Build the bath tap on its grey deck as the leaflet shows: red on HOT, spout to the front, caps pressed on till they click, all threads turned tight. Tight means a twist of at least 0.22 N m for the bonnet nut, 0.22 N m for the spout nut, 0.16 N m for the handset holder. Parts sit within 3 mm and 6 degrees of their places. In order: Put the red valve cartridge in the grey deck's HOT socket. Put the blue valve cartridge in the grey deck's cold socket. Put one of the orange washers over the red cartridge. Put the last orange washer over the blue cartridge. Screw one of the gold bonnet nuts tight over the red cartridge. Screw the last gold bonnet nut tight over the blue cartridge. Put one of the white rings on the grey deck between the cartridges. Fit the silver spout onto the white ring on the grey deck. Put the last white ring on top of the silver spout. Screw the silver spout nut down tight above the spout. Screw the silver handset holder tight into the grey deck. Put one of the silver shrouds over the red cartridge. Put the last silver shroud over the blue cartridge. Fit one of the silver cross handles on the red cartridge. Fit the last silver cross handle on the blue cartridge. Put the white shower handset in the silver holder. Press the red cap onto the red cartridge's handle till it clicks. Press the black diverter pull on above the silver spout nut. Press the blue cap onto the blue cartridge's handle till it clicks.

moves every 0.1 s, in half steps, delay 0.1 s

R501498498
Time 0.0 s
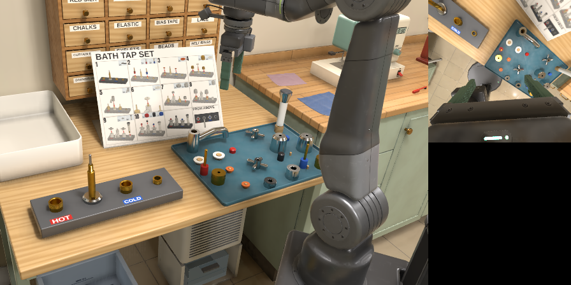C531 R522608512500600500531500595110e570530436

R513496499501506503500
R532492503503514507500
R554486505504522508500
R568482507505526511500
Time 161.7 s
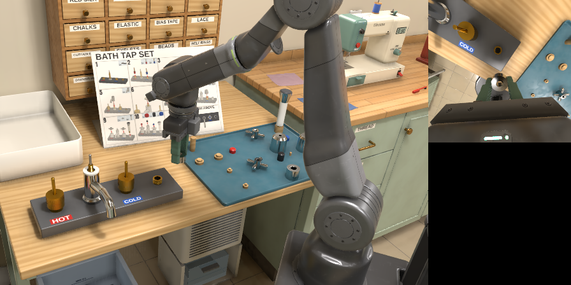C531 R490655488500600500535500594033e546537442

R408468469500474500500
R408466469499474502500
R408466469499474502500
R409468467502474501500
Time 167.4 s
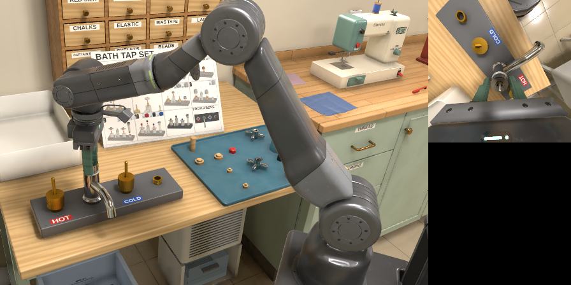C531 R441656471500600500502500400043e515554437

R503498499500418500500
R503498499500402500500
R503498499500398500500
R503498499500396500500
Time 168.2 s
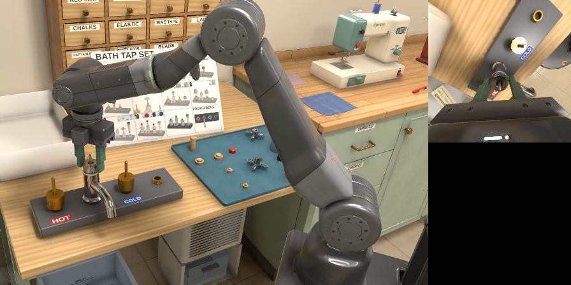C531 R441656471500600500597500476043e515554437

R503498499500398500500
R501498498500398500500
R501500498500396500500
R503500499500396500500
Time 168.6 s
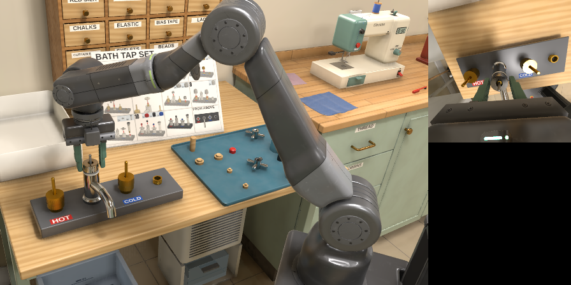C531 R441656471500600500586500551043e516554437

R502498501500398500500
R502498501500398500500
R501498498500398500500
R501498498500398500500
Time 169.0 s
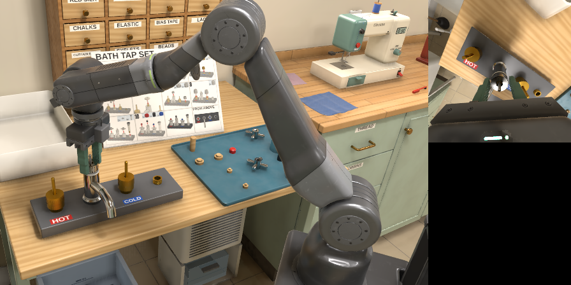C531 R441656471500600500524500597043e516554437

R503498499500396500500
R503498499500396500500
R502498501500398500500
R502498501500398500500
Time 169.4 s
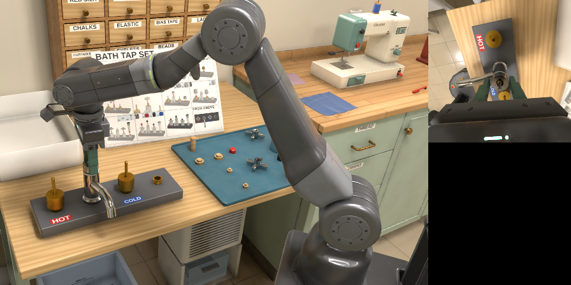C531 R441656471500600500448500586043e516554437

R503500499502398501500
R501498498502398501500
R501498498500398500500
R503500499500396500500
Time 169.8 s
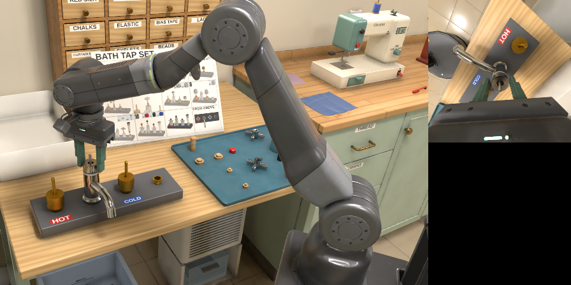C531 R441656471500600500403500524043e516554437

R503500499500396500500
R502496501500398500500
R500498500500406500500
R501498498500440500500
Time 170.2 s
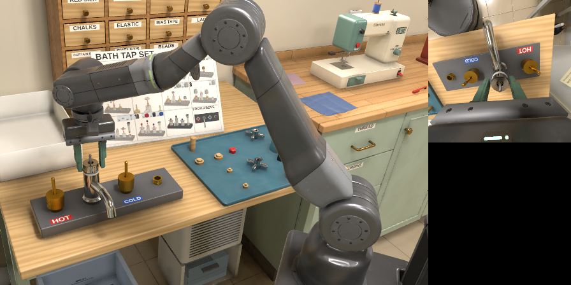C531 R441656471500600500410500457043e516554437

hold
R503498499
hold
R502498501500500500460
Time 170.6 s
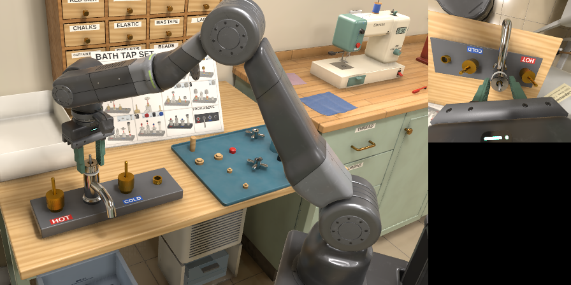C531 R441656471500600500431500428043e515554437

R502498501500500500460
R503500499500500500460
hold
R501498498
R502498501500500500490
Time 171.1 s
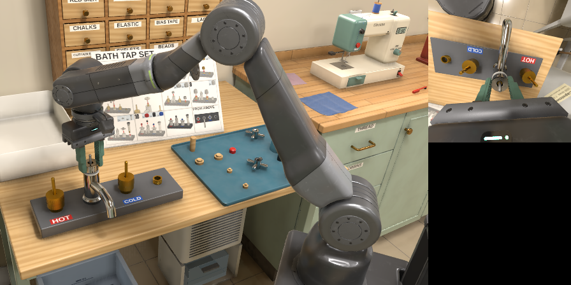C531 R441656471500600500431500428033e515554437

R502498501500508500490
R502498501502544501490
R502498501500582500500
R503498499500600500500
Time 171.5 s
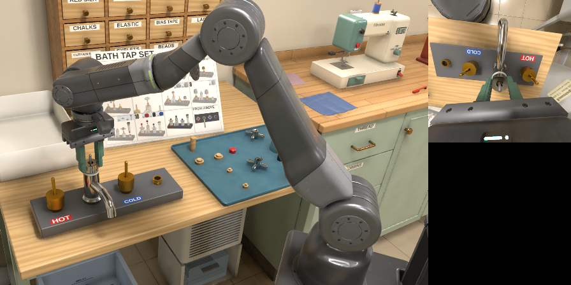C531 R441656471500600500421500438033e515554437

R502498501502602501500
R503498499500602500500
R503498499500604500500
R503498499500604500500
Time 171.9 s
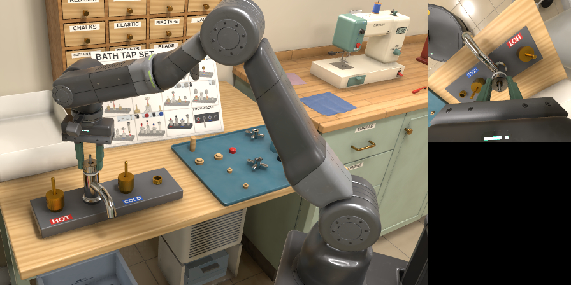C531 R440656471500600500401500510033e515554437

R504498501500602500500
R504498501500602500500
R504498501500604500500
R504498501500604500500
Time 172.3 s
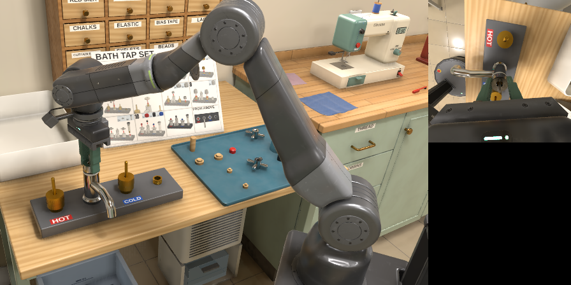C531 R440656471500600500437500578033e515554437

R504498501500602500500
R504498501500602500500
R504498501500602500500
R503498499500604500500
